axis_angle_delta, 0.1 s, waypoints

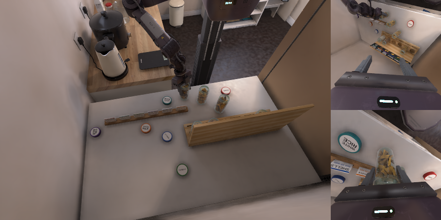R 402 -283 78, 28 20 -94, -60 80 0, 58. L 333 66 543, 46 -45 -76, -9 83 -54, 80. Base. Camera 971 -427 862, -50 1 -87, 10 99 -4

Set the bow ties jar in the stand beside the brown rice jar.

right position: 1.3 0.0 2.3; rotation: 0.18 0.63 -0.76 0.4; gripper: 4.9
left position: 0.0 0.0 0.0
base: 0.0 -0.1 0.0
